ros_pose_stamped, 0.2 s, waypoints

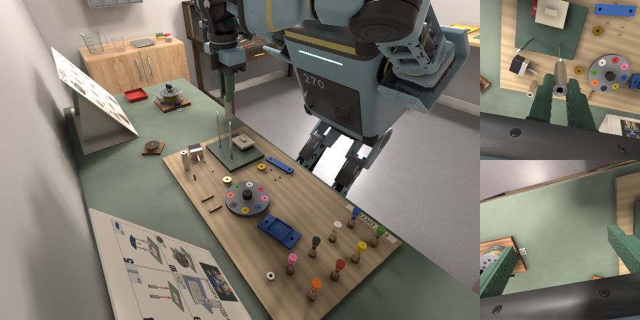R 362 -310 231, 0 0 -100, 1 100 0, 110. L 497 -11 243, 0 0 -100, 0 100 0, 17. Base. Camera 800 510 522, -42 -65 -64, -83 56 -3
right_pose: {position: {x: 0.3617, y: -0.3104, z: 0.2312}, orientation: {x: 0.005, y: 1.000, z: -0.002, w: 0.002}}
right_gripper: {position: 0.1100}
left_pose: {position: {x: 0.4967, y: -0.0110, z: 0.2426}, orientation: {x: -0.001, y: -1.000, z: 0.000, w: 0.000}}
left_gripper: {position: 0.0168}
base: {forward: 0.0000, left: 0.0000, turn_left: 0.000}

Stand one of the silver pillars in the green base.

right_pose: {position: {x: 0.3620, y: -0.3101, z: 0.2311}, orientation: {x: 0.005, y: 1.000, z: -0.002, w: 0.002}}
left_pose: {position: {x: 0.4947, y: -0.0108, z: 0.2346}, orientation: {x: -0.002, y: -1.000, z: 0.006, w: 0.001}}
left_gripper: {position: 0.0000}
base: {forward: -0.0001, left: -0.0001, turn_left: 0.000}
